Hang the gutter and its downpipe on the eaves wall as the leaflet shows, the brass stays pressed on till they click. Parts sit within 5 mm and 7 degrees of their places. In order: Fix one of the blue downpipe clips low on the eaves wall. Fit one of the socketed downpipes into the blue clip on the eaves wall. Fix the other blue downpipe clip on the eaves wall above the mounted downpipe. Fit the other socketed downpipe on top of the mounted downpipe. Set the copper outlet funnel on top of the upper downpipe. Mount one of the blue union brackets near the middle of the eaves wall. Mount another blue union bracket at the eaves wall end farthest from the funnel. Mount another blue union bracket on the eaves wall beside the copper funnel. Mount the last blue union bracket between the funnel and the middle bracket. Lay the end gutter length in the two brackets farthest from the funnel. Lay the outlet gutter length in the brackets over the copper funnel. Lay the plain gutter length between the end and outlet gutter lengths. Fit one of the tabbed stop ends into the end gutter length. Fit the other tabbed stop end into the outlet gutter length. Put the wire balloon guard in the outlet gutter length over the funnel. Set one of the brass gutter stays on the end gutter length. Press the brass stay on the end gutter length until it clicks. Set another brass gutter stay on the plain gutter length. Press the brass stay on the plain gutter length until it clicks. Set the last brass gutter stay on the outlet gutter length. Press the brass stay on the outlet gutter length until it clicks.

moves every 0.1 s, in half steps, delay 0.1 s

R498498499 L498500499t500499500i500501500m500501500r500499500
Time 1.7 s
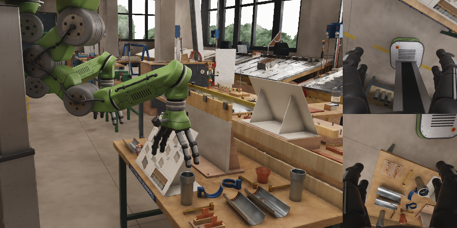C513 R503593497500600500428500569126t518426647i518574647m482574647r482426647e430551508 L429592613500600500572500431126t518574647i518426647m482426647r482574647e363550579

R495496485500506500500 L491498492500492500500t500494500i500506500m500506500r500494500
R493494462500516500500 L482498480500480500500t500488500i500512500m500512500r500488500
R490492436500526500500e510506499 L472496469500470500500t500489500i500511500m500511500r500488500
R487490412500536500500 L463496459500462500500t500491500i500511500m500511500r500489500
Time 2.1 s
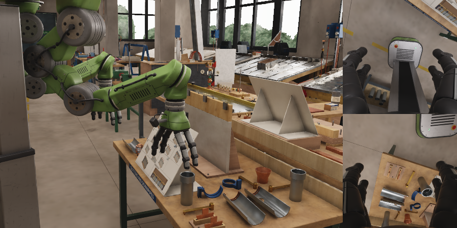C513 R502592491500600500434500575126t518426647i518574647m482574647r482426647e430550508 L427592610500600500579500438113t518565647i518435647m482435647r482565647e361551577

R486488402500540500500 L465496460500462500500t500494500i500511500m500511500r500489500
R485486398498542501500 L474498470500470500500t500495500i500511500m500511500r500489500
R486486398498542501500 L485500484500482500500t500495500i500511500m500511500r500489500
R487486400498542501500 L494500493t500493500i500509500m500509500r500496500
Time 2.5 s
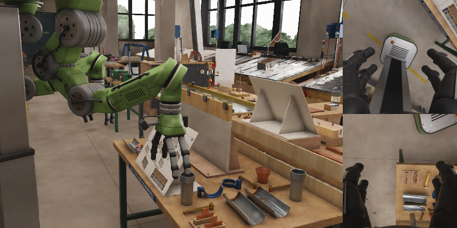C513 R499589470500600501460499592126t518426647i518574647m482574647r482426647e435550506 L420592603501600501591500459092t518556647i518448647m482448647r482551647e353553574

R487486400498542501500 Lt500492500i500504500m500504500r500496500
R487486400498544501500 Lt500492500i500503500m500503500r500496500
R485486400498542499500 L498500501t500499500i500508500m500508500r500492500
R484486405498540499500 Lt500484499i500530495m500530495r500471496
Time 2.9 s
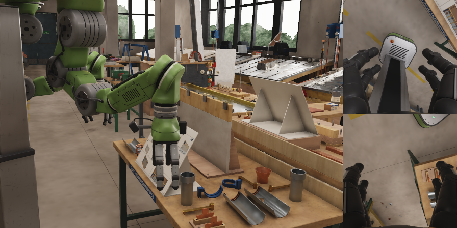C513 R496586448500600501491499600126t518426647i518574647m482574647r482426647e442548499 L420592603500600500592500461076t518547647i518455647m482455647r482546647e352553573

R487488420498534501500 Lt500498500i500500499m500500499r500499500
R491492440498526501500 Lt500499499i500492500m500492500r500507500
R494494464498516501500 L498500501t500505500r500514501
hold
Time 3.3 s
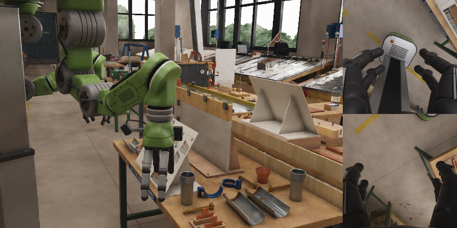C513 R493585432500600501515499599126t518426647i518574647m482574647r482426647e447547489 L420591602500600500592500461067t518543647i518460646m482460646r482540647e352553573

R500498500
hold
hold
hold
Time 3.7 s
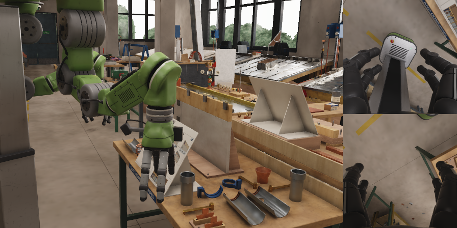C513 R493584431500600500516500599126t518426647i518574647m482574647r482426647e448547487 L420592603500600500592500461071t518544647i518457646m482457646r482544647e352553573

hold
R496498501
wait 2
R499498502e499494502 Le500496500
R499492502e499488502 L496494501e500490500
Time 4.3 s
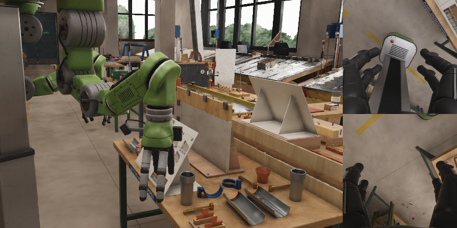C513 R493584431500600500516500599126t518426647i518574647m482574647r482426647e448547488 L420592602500600500592500461071t518544647i518456646m482456646r482544647e352553573

R498480501e499480502 L496480501e500478500
R498466501e500468500 L498468501e502466499
R498462501e500462500 L498462501e502462501
R498470501e498470501 L498470501e502470501
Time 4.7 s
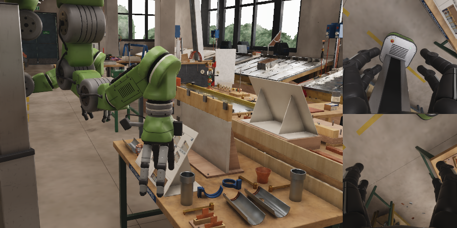C513 R493580431500600500516500599126t518426647i518574647m482574647r482426647e448542488 L420587602500600500592500461071t518544647i518456646m482456646r482544647e352548573

R499484502 L498486501
hold
hold
R498498501 L499498502
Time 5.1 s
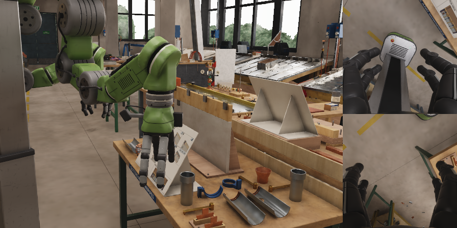C513 R493576431500600500516500599126t518426647i518574647m482574647r482426647e448538488 L420583602500600500592500461071t518544647i518456646m482456646r482544647e352545573

hold
hold
B504500498
L498500501 B510499494
B519498490
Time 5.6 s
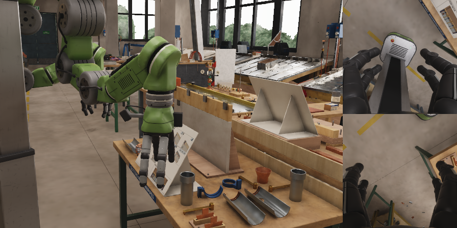C513 R493576431500600500516500599126t518426647i518574647m482574647r482426647e448538488 L420583603500600500592500461071t518544647i518456646m482456646r482544647e353544574

B527496486
B534495481
B540494477
B546494474
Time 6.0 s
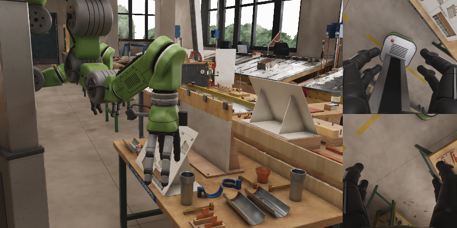C513 R497576433500600500520500598126t518426647i518574647m482574647r482426647e455538492 L431583608501600500590500457071t518544647i518456646m482456646r482544647e364545582

B551493472
B555493470
B558492468
B561491466
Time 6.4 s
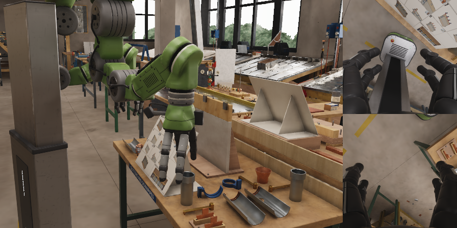C513 R507576437500600500528500596126t518426647i518574647m482574647r482426647e469538500 L456583617501600500586500449071t518544647i518456646m482456646r482544647e385545597

B561491466
B561491466
B561491466
B558492468
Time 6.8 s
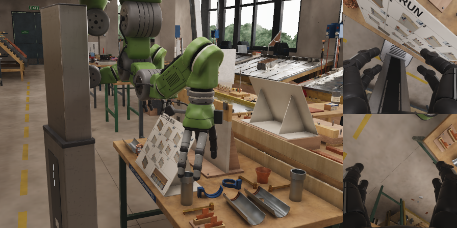C513 R519576441500600500538500592126t518426647i518574647m482574647r482426647e488538507 L487583625500600500580500440071t518544647i518456646m482456646r482544647e415544612

B555492469
L496498499500500500500 B552493471
B547494474
B540495478
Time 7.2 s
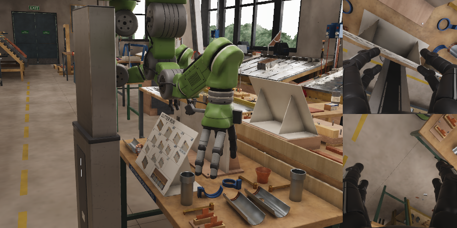C513 R530576443500600500547500588126t518426647i518574647m482574647r482426647e505538512 L516583629500600500574500433071t518544647i518456646m482456646r482544647e443544624

B534495481
B527496485
B519498489
B510499494
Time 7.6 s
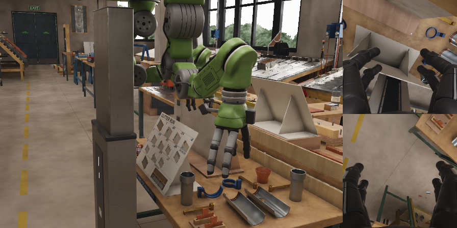C513 R538576444500600500552500585126t518426647i518574647m482574647r482426647e516538514 L535583631500600500570500429071t518544647i518456646m482456646r482544647e460544629

hold
hold
hold
hold
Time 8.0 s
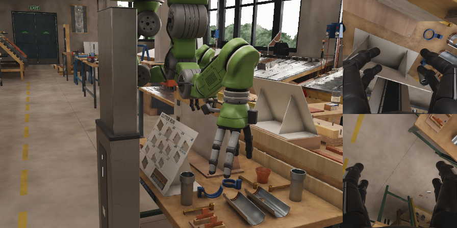C513 R538576444500600500553500585126t518426647i518574647m482574647r482426647e518538514 L537583631500600500569500428071t518544647i518456646m482456646r482544647e463544630

hold
L506512479499486498500
L509526453499470498500
L519542438501456496500
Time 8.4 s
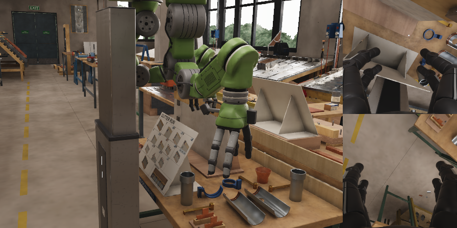C513 R538576444500600500553500585126t518426647i518574647m482574647r482426647e518538514 L537584629501600500572500431071t518544647i518456646m482456646r482544647e464546630

L530556431501444496500e530544504
L539568434499440496500
L544578445499438496500
L550584458498438499500
